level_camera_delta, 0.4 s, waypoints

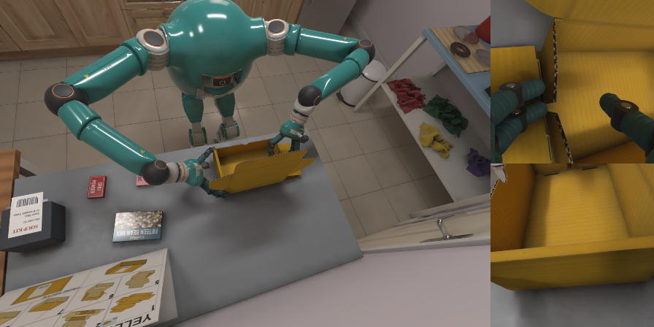R 22 755 301, 76 59 28, 28 9 -96, 126, tips 0 -89 137, 12 83 141, -12 82 142. L 235 732 365, -24 79 -56, -94 -33 -7, 49, tips 0 34 146, 12 -33 146, -12 -31 146. Base. Camera 798, 14 90 41, 99 -15 0

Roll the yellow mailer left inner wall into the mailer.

R500500500500500500500t500502501i500499500m500499500 L499508503500495492499t500500500i500500500m500498500 B500500500
